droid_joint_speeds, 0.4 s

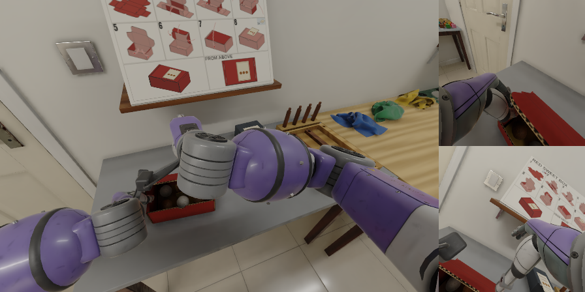R joints 83 27 -67 134 6 -102 73, 489 -12 245, 46 7 -89, 89 2 46, 96, tips 15 -13 123, 24 105 124, 7 106 125, -10 40 66. L joints 78 43 -83 129 14 -100 158, 469 112 94, 49 -39 -78, -45 -88 17, 1, tips 15 -37 124, 24 -54 126, 6 -52 125, -10 -43 56. Torso joints 440. Base. Head -15 42. Camera 163 -22 531, 72 -19 -67, -26 -97 0

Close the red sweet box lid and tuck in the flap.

[0.00, -0.05, -0.19, -0.07, -0.13, 0.11, -0.04, 0.00, 0.000, 0.000, 0.000, 0.000, 0.000, 0.000, 0.000, 0.000, 0.000, 0.000, 0.000, 0.000, 0.00, 0.00, 0.00, 0.00, 0.00, 0.00, 0.00, 1.00, 0.000, 0.000, 0.000, -0.002, 0.006, -0.003, 0.000, 0.000, 0.000, 0.000, 0.000, 0.000, 0.000, 0.000, 0.000, 0.000, 0.00, 0.00]
